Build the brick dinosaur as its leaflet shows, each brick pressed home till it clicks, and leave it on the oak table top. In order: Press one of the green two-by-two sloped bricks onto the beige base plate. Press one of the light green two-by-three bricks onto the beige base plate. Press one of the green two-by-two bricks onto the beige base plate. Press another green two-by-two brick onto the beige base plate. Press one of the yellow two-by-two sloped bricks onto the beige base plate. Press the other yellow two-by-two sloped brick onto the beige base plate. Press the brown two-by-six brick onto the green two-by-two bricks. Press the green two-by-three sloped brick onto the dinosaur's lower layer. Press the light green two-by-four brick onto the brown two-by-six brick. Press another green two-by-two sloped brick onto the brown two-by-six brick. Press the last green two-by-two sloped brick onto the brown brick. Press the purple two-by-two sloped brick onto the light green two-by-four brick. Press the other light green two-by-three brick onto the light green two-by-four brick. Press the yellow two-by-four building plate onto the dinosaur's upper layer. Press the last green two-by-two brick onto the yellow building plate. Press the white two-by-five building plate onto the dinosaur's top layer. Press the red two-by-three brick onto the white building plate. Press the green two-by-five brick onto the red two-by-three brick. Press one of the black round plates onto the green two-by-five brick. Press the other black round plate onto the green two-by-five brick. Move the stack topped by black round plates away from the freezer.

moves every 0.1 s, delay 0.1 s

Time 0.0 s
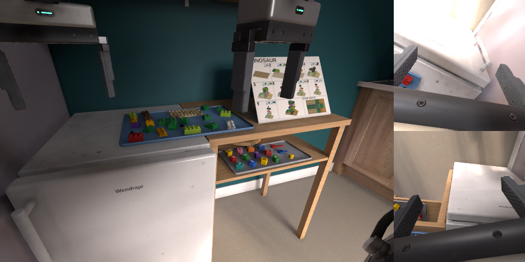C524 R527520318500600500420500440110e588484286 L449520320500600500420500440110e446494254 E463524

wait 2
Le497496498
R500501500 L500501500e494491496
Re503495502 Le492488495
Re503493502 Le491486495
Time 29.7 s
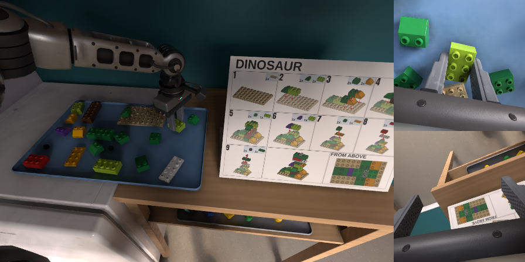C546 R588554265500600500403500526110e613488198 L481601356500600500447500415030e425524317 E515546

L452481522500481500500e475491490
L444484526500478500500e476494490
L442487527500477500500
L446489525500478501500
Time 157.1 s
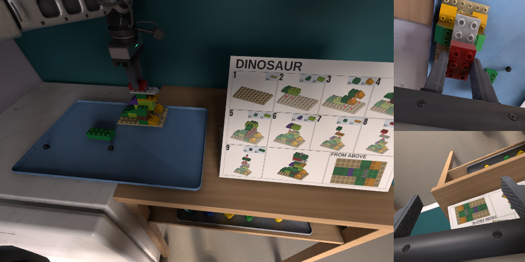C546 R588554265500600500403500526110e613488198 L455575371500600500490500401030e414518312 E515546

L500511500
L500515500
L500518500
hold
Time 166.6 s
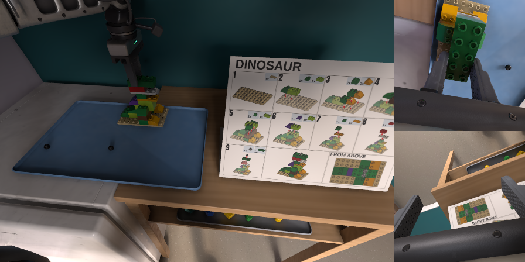C546 R588554265500600500403500526110e613488199 L454573372500600501489501401030e414517312 E515546

L500503500
L500502500
hold
hold
hold
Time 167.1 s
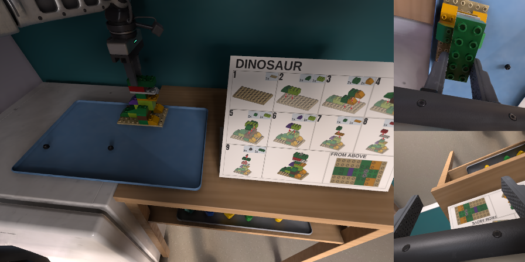C546 R588554265500600500403500526110e613488198 L454572372500600500489500401030e415517312 E515546

L500501500500500500511
L500499500
L500491500
L499481497500500500482
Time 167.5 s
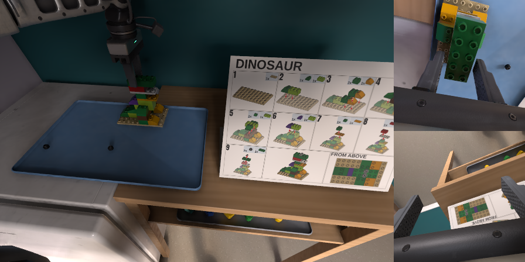C546 R588554265500600500403500526110e613488198 L454572371500600500489500401041e414517312 E515546

L492480483e485487489
L483486468e469492480
L476501456e458503473
L474517452e455512468
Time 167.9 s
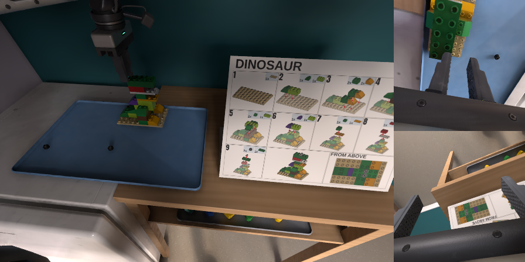C546 R588554265500600500403500526110e613488198 L448566360500600501489500401023e403514304 E515546

L475532453e460517468
L478540457
L480544461
L482543465
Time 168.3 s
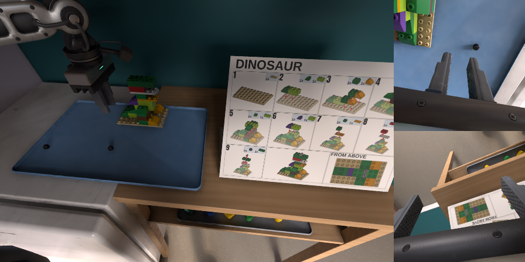C546 R588554265500600500403500526110e613488198 L440579343500600501489501401023e391520293 E515546

L487537476
L493529488
L498519496
L500509499
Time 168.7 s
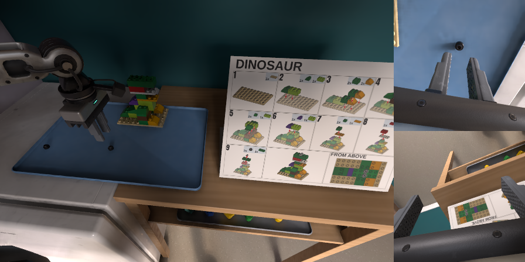C546 R588554265500600500403500526110e613488198 L435594334500600500489500401023e384527285 E515546

L500503500
hold
hold
hold
L500510501
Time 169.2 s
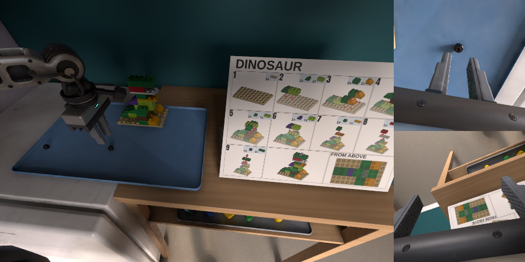C546 R588554265500600500403500526110e613488198 L435595334500600500489500401023e384527285 E515546

L500520501
L499524500499500500500
L500521500
L500514500
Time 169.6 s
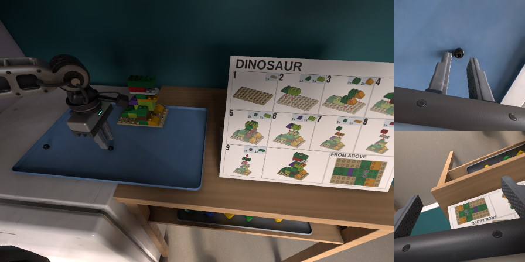C546 R588554265500600500403500526110e613488198 L435603334500600499490499401023e385529287 E515546

L500507500
hold
L500501500
L500501500500500500477
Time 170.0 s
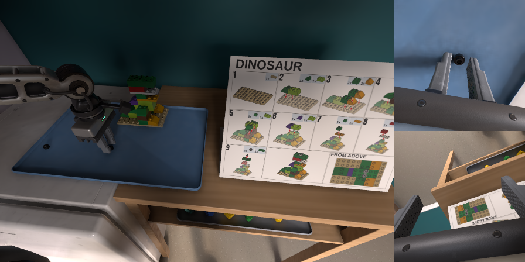C546 R588554265500600500403500526110e613488198 L435606334500600499490499401023e385529288 E515546

L500500500
hold
hold
hold
hold
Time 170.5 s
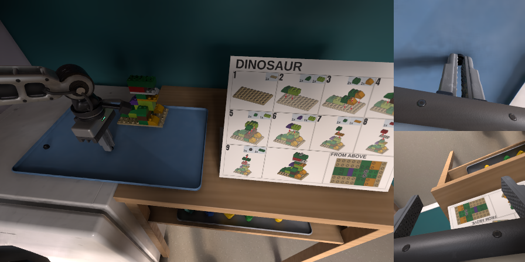C546 R588554265500600500403500526110e613488198 L435606334500600499490499401008e385529288 E515546

L500493500
L500484501
L503470505e500490499
L507458510
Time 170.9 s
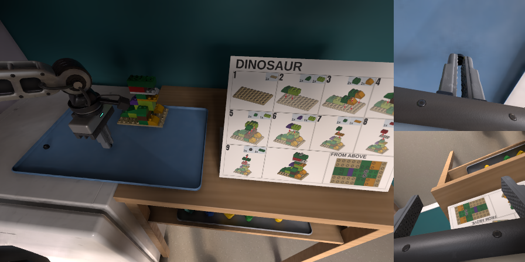C546 R588554265500600500403500526110e613488198 L435599335500600499490499401008e385527287 E515546

L512452517
L516451523
L519453529
L522455533
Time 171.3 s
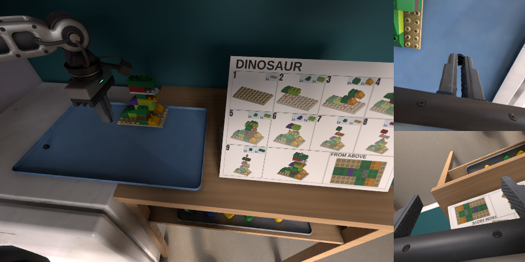C546 R588554265500600500403500526110e613488198 L442579345500600499489499401008e391521294 E515546

L524458535e531478526
L525461537e536477526
L526470540
L527481540
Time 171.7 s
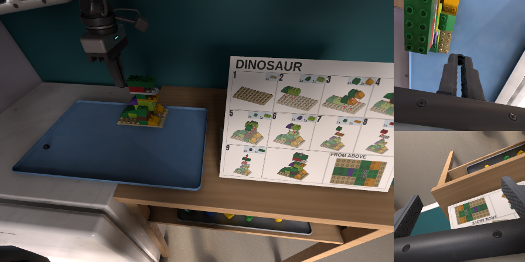C546 R588554265500600500403500526110e613488198 L451564358500600499489499401008e402514303 E515546

L520499530
L511512517
L503514507
L500509503
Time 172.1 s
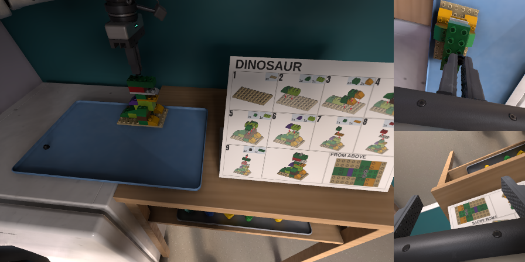C546 R588554265500600500403500526110e613488198 L458564369499600499489499401008e416512311 E515546

hold
hold
hold
L500502499
L500504498501500500500
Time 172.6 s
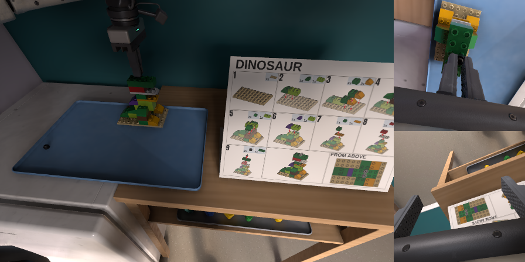C546 R588554265500600500403500526110e613488198 L458565369500600499489499401008e416513311 E515546

L500505499
L500505500
L500506500
L500508500
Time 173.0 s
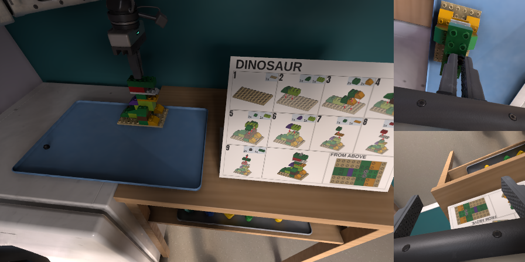C546 R588554265500600500403500526110e613488198 L458567369500600500490500401008e415514311 E515546

L500510500
L500512500499500500500
hold
hold
L500509499
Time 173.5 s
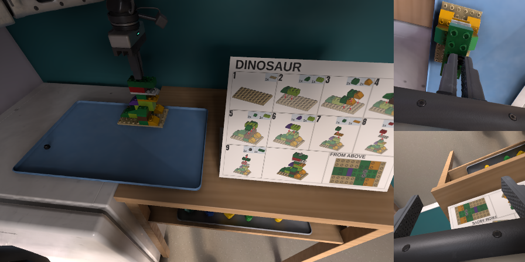C546 R588554265500600500403500526110e613488199 L458567370500600501490501401008e415514312 E515546

L500506499
L500505499
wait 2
L500501500
L500497500
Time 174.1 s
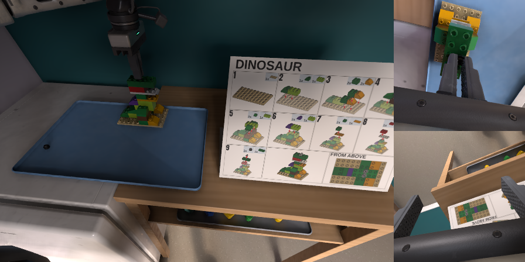C546 R588554265500600500403500526110e613488199 L458567369500600501490501401008e415514311 E515546

L501496499
L501498499
L500502499
L500505500
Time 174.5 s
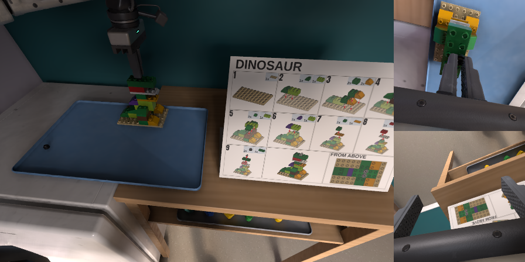C546 R588554265500600500403500526110e613488198 L458566369500600500490500401008e415514311 E515546

L500507500
L500508500
L500510500
L500512501
